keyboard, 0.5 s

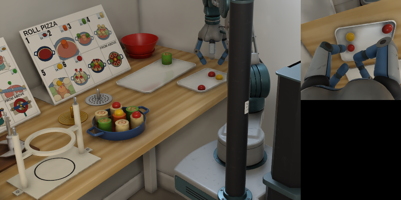R 213 743 1837, 0 100 0, -99 0 14, 42, tips 0 -31 158, 21 0 125, 0 31 157, -21 0 125. Camera 812, -2 44 90, 100 5 0

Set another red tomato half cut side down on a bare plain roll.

> a1 f39 x1
